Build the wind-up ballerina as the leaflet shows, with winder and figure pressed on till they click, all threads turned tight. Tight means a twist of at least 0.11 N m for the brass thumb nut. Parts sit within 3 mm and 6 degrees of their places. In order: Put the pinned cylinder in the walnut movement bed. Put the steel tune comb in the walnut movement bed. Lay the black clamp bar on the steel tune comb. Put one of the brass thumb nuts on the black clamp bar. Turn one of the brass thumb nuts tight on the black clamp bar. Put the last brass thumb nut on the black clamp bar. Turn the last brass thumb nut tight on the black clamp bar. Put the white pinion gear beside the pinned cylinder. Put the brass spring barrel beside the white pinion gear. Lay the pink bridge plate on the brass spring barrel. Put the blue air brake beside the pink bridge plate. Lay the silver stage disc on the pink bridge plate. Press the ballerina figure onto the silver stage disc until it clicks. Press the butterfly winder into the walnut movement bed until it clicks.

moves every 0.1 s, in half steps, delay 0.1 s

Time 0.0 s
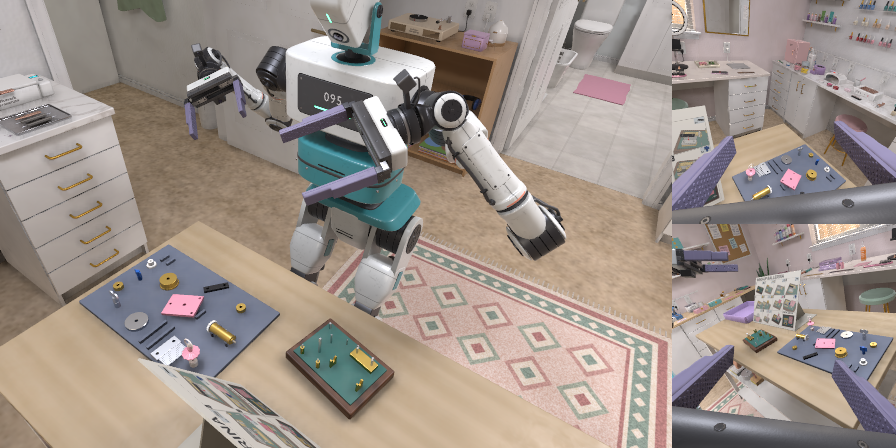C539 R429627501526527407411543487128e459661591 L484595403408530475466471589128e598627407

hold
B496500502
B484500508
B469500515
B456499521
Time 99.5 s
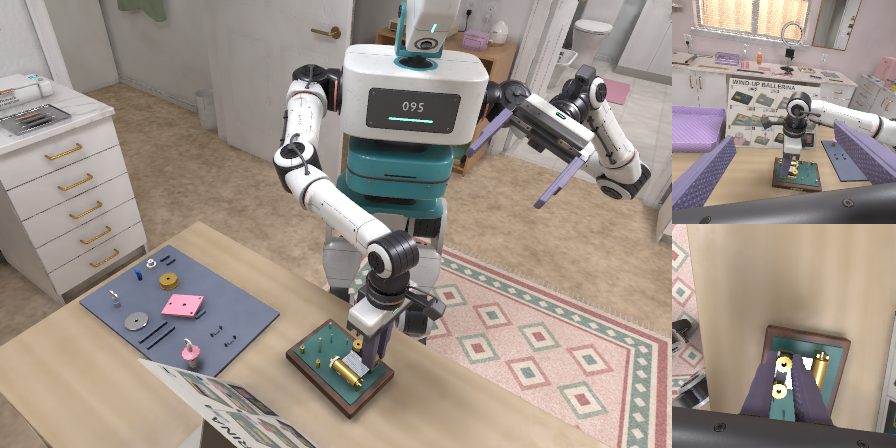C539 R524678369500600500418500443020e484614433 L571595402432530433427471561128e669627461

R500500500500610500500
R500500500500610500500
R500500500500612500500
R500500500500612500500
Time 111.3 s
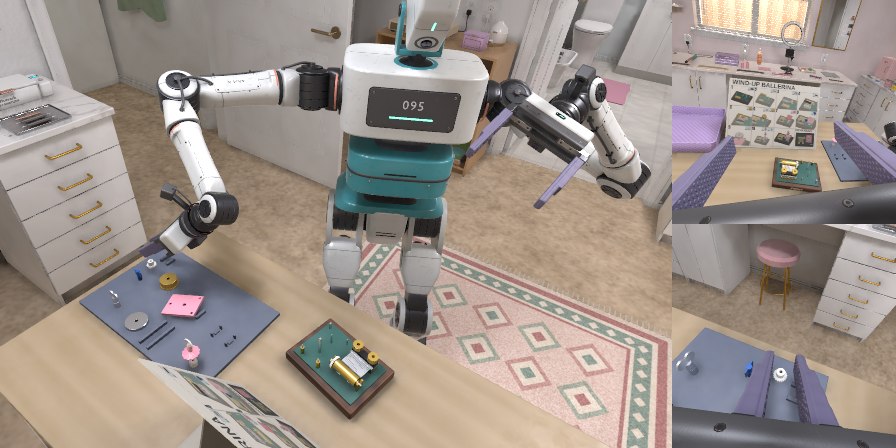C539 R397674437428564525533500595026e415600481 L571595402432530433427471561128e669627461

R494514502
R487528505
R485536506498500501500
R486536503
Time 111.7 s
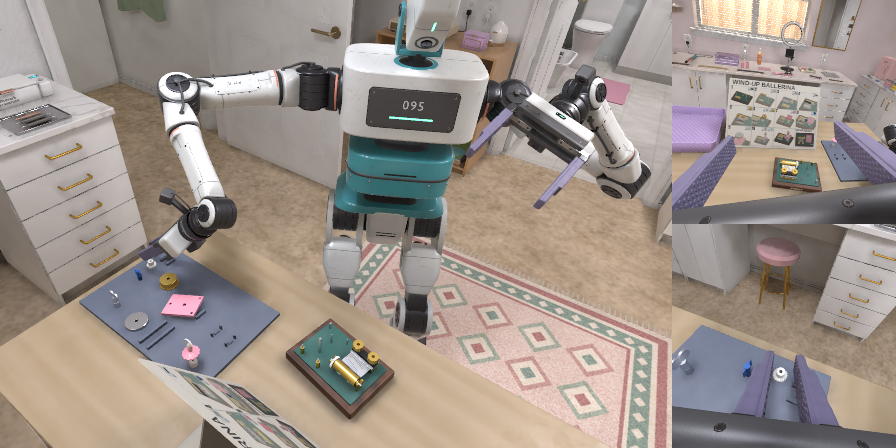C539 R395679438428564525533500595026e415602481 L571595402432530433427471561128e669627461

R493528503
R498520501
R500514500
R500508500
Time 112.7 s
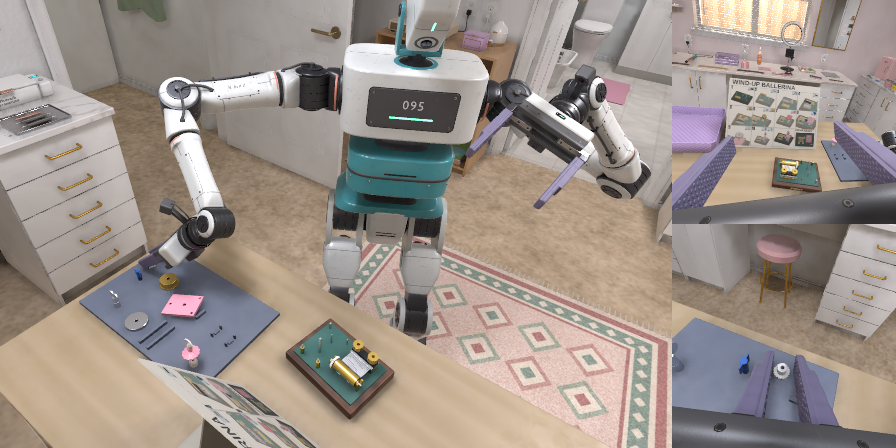C539 R394685438427564525533501595021e416603480 L571595402432530433427471561128e669627461

R500500500500500500494
hold
R500500500500500500495
hold
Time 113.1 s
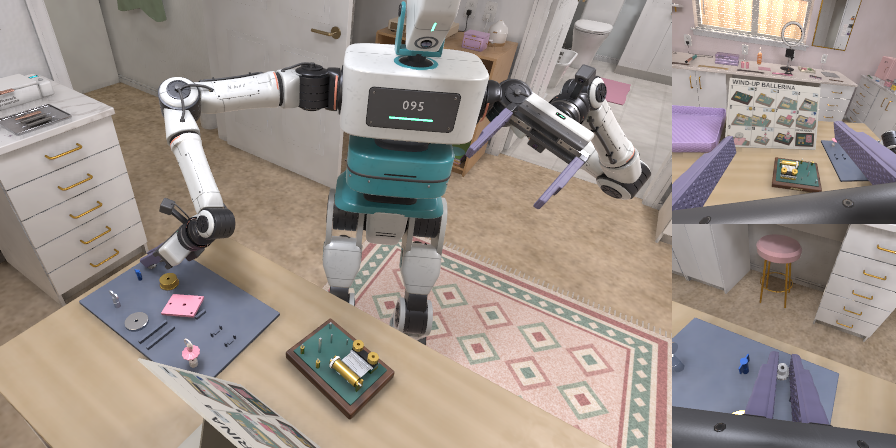C539 R394685438427564525533501595012e416603480 L571595402432530433427471561128e669627461

R500500500500500500496
hold
R500500500500500500496
R502492499
R504476499500498500500
R519462488500490500500
R547456473500478500500e501480497
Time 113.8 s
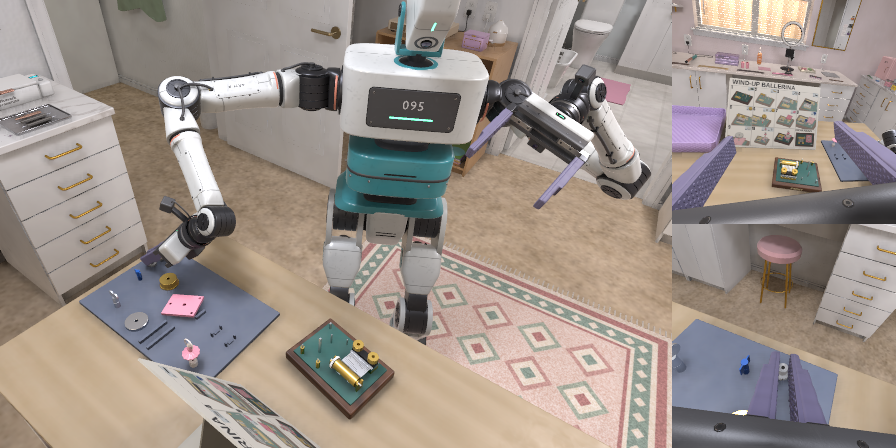C539 R395681438427564524531501595012e415602482 L571595402432530433427471561128e669627461

R573460462500470500500e508480482
R586472455500464500500e517482466
R587480453503464501500e520490458
R587482453502462499500e522494459
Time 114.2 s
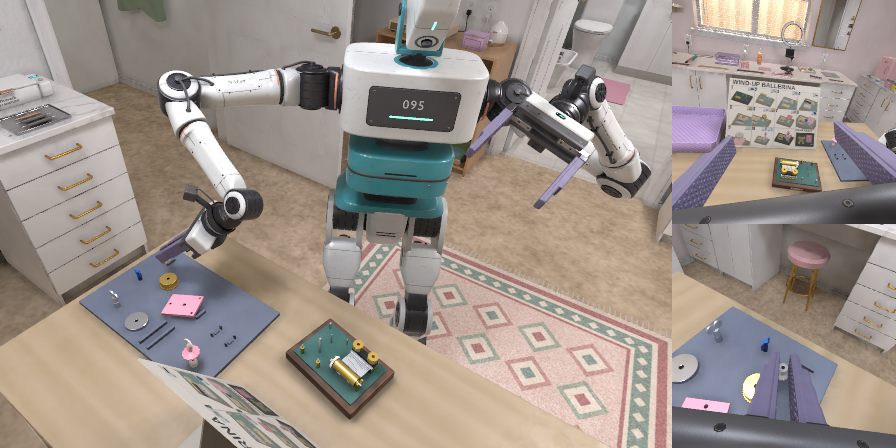C539 R411674429423564505507501600012e418598475 L571595402432530433427471561128e669627461

R587484455500462500500e524490458
R587484455500462500500e526488457
R589484452500462500500e528488457
R589488452500462500500e529492459
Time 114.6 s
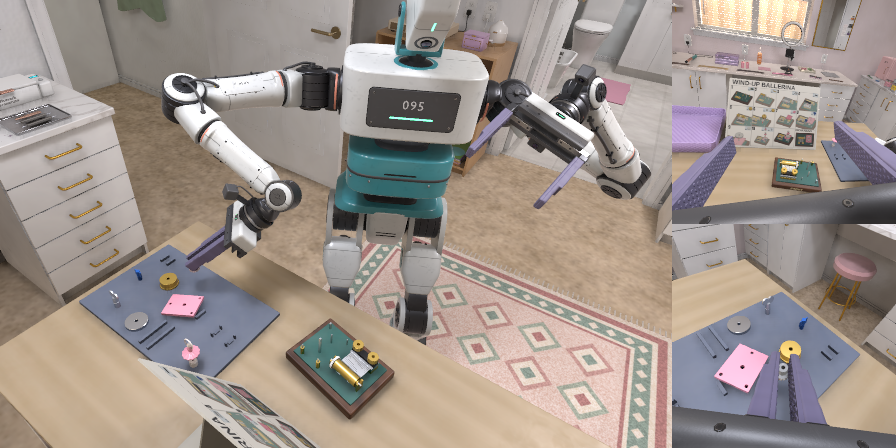C539 R430670419425564484479500598012e424596466 L571595402432530433427471561128e669627461

R589490452499462498500e533490459
R589492454501462497500e534488461
R587494455500462500500e538490459
R587496453500462500500
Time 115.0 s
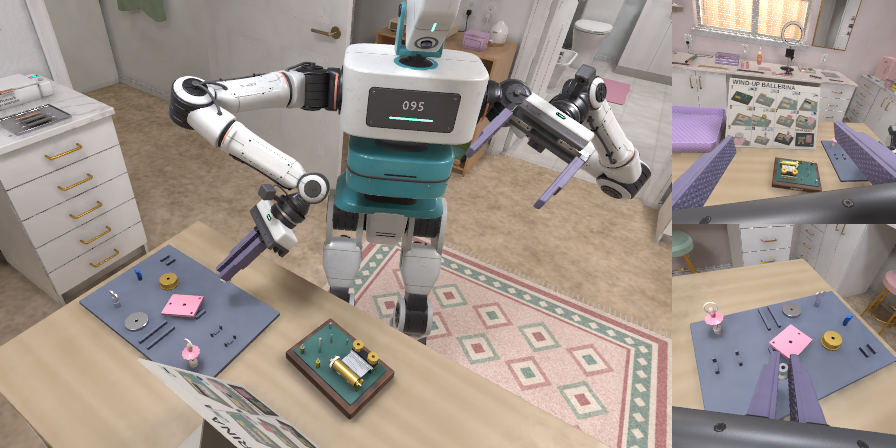C539 R448668410432564466455500589012e430594459 L571595402432530433427471561128e669627461

R587498453500462500500
R589500452500460500500
R589502452499460498500
R589502454499462498500e535490475
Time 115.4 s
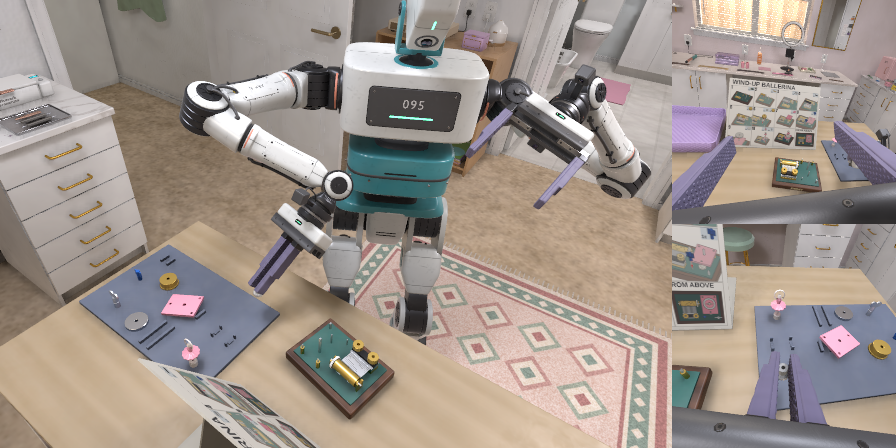C539 R469668399446564445429500570012e440594450 L571595402432530433427471561128e669627462

R587504455500462500500
R587504453500462500500
R585504454501462497500
R582504457501464497500e526496485
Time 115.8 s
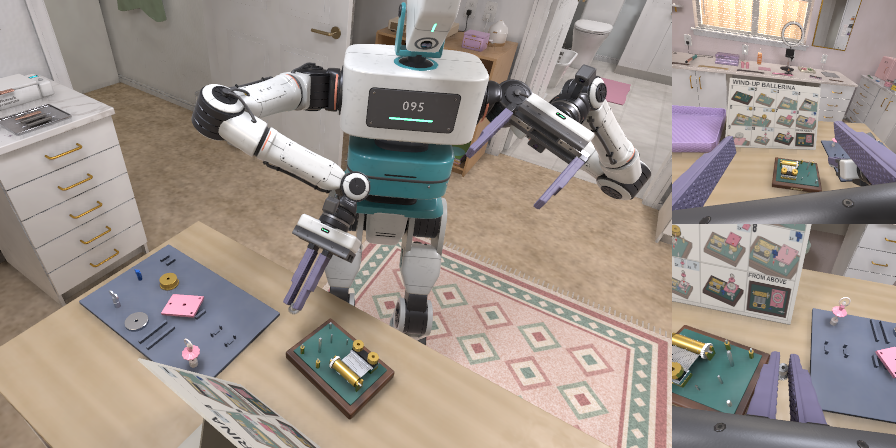C539 R489668389463564433412500547012e447593445 L571595402432530433427471561128e669627461

R570504464500468500500
R552506473500476500500
R532510483499486498500
R516512492499492498500
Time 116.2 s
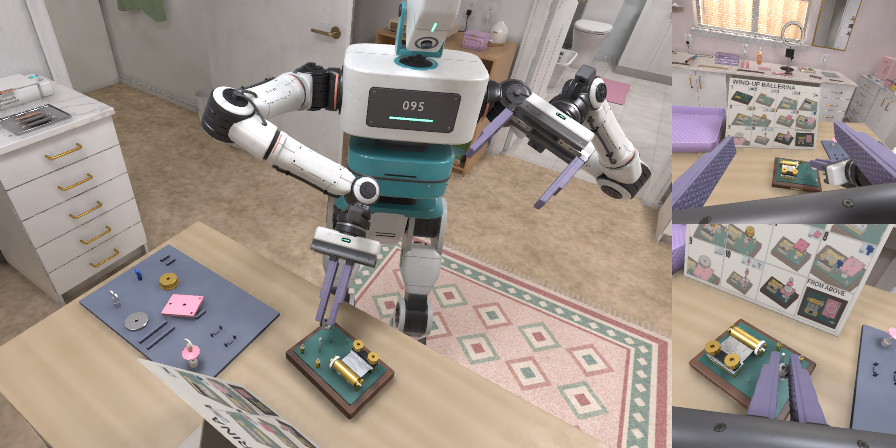C539 R502670382478564427404499528012e451593443 L571595402432530433427471561128e669627461

R507512497
R502510499
R500508500
hold
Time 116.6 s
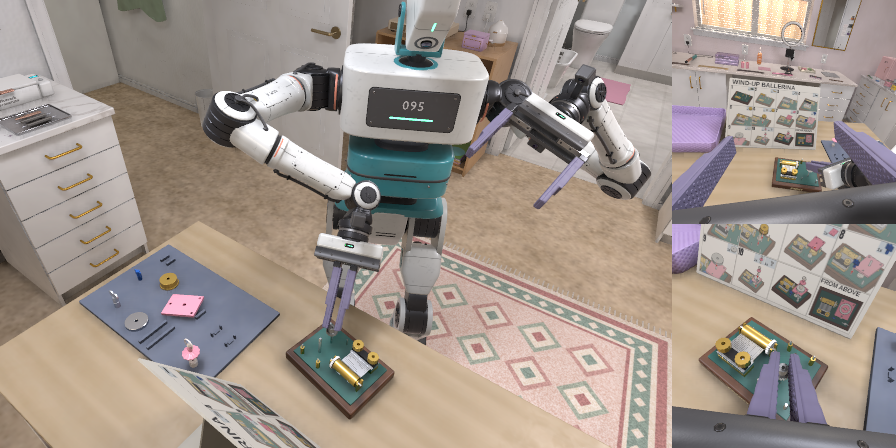C539 R504672381480564426403500526012e451595442 L571595402432530433427471561128e669627461

hold
hold
R501500502
R501502502498500501500
R500504500
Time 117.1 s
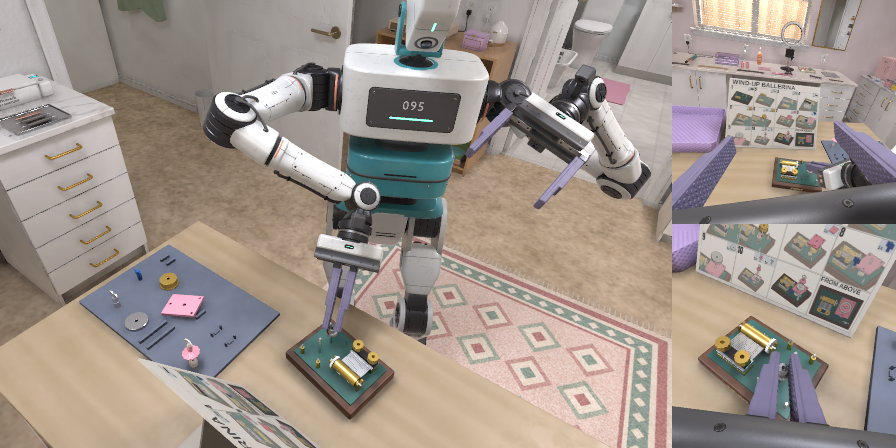C539 R504672381480564426403500526012e451595442 L571595402432530433427471561128e669627461

R500508500
R500508500
R500510500
R500512500
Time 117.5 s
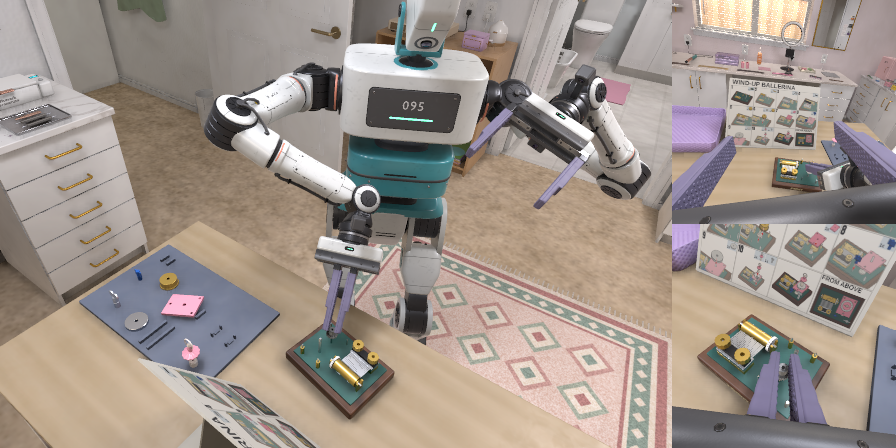C539 R504674381480564426403500526012e452596442 L571595402432530433427471561128e669627461

R500516500
R500518500e505502496
R500520500e507506495 Le497502499
R500516500
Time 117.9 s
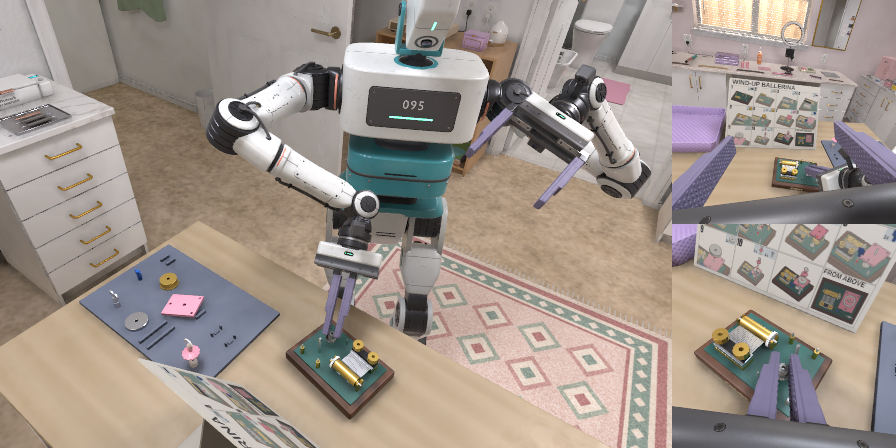C539 R504678381480564426403500526012e453598441 L571595402432530433427471561128e669627461

R500512500
R500506500
R500506500
R500504500
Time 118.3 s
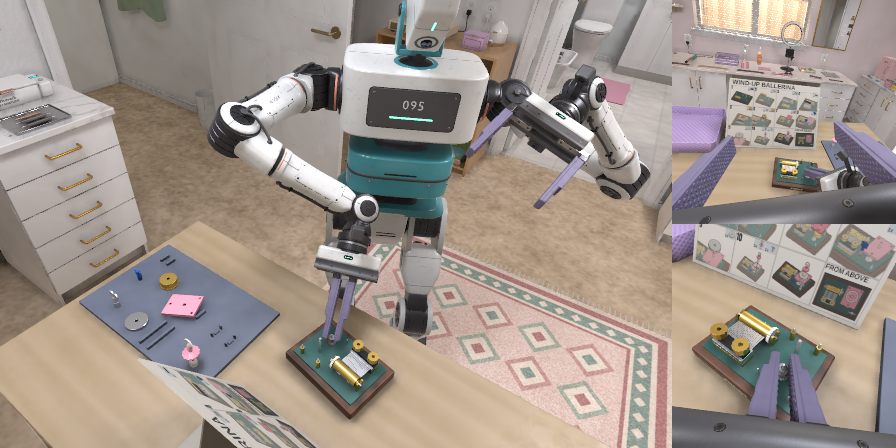C539 R504680381480564426403500526012e453599441 L571595402432530433427471561128e669627461

hold
hold
R500500500501500502510
R500500500501500502505
R500498500500500500500
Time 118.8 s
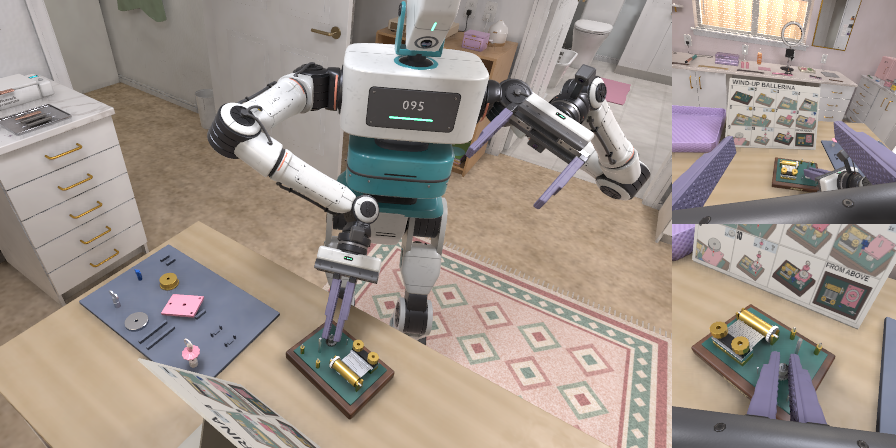C539 R504680381480564426403499526012e453599441 L571595402432530433427471561128e669627461

hold
R500498500
R500484500
R493468503500502500507
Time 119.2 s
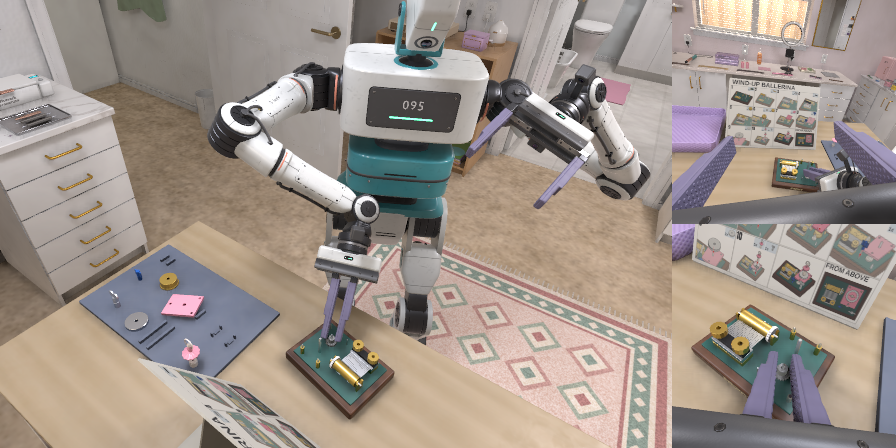C539 R504680381480564426403500526017e453598441 L571595402432530433427471561128e669627461

R465456516500512500500
R434456530500524500515e468470521
R411468542500532500500e459478527
R398484547500536500520e456492530
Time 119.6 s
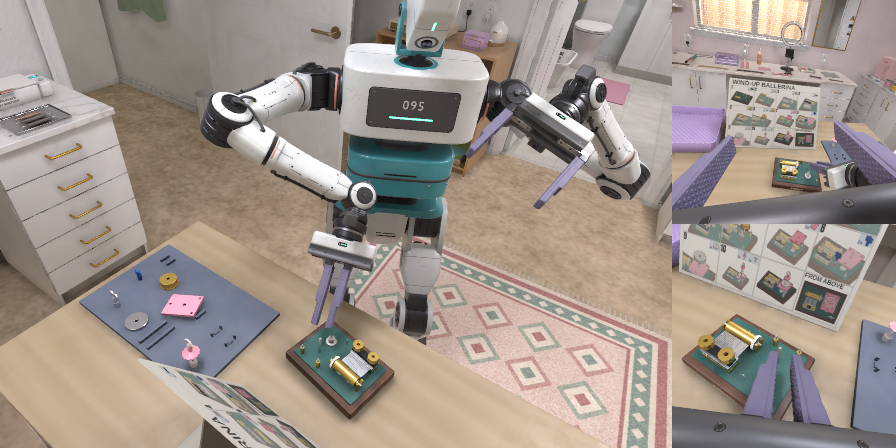C539 R494671386471564429407500537031e446593445 L571595402432530433427471561128e669627461

R394492548500538500500e455498533
R393496551500538500505e454500535
R395494550501538502500e453500538
R395496550501538502504e452502542
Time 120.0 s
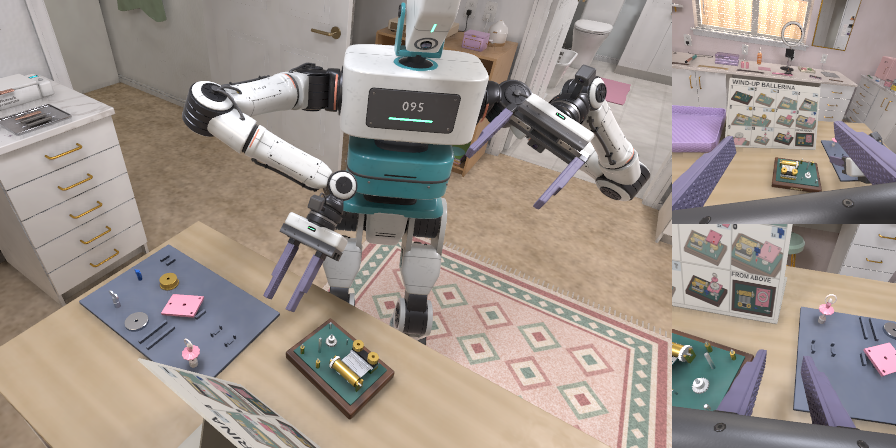C539 R471669396453564439421501561046e435593453 L571595402432530433427471561128e669627461

R394500548500538500500e454504546
R394500548500538500500e453506551
R395502550501538502500e456508552
R397504549501536502500e462504551
